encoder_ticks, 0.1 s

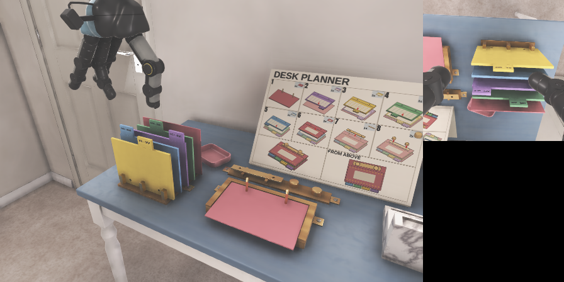R joints 36 22 34 121 -19 42 -89, 589 -63 295, 0 0 -100, -17 99 0, 90, tips 0 -62 176, 30 122 160, 0 51 178, -30 122 160. Torso joints 562. Base. Camera 293 -522 450, 68 57 -46, 63 -77 -2
2455,2301,2436,3427,1834,2521,1032,90,0,-62,176,30,122,160,0,51,178,-30,122,160,562,0,0,2048

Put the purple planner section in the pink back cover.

2441,2304,2438,3427,1834,2516,1045,89,0,-57,175,30,127,156,0,55,178,-30,127,156,562,0,0,2048
